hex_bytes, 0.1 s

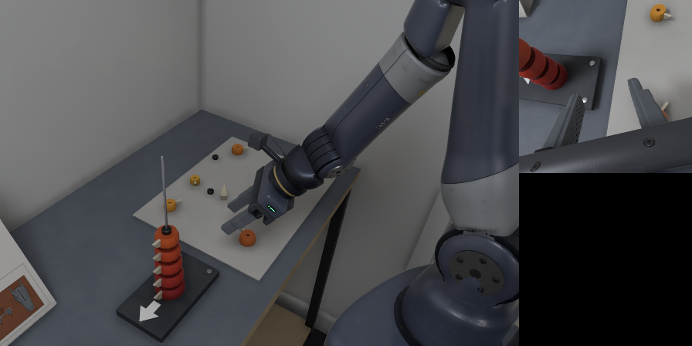R -4 547 593, -66 75 7, 13 2 99, 51. Base. Camera 661, 5 60 80, 100 -8 0

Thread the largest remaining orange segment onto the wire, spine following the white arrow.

7848828237717FF89189A800800800
